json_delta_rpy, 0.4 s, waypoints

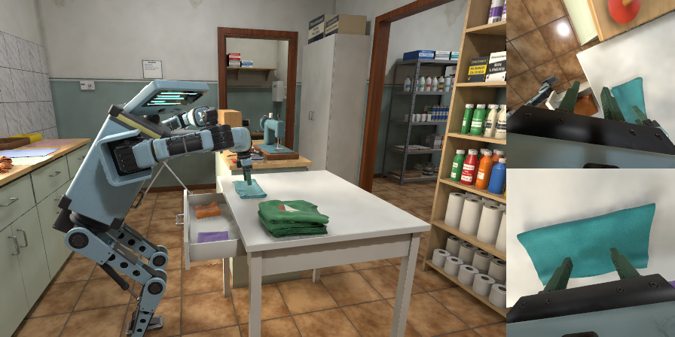R 576 -8 873, 14 -1 -99, -2 -100 0, 70. L 459 242 981, 18 0 -98, 79 -60 15, 40. Base. Camera 244 -1366 1291, 25 94 -25, 97 -26 1

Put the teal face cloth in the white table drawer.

{"right": {"position": {"x": 0.8, "y": 0.6, "z": -30.0}, "rotation": {"roll": 0.5, "pitch": -0.1, "yaw": 0.0}}, "base": {"forward": 0.0, "left": 0.2, "turn_left": 0.0}}
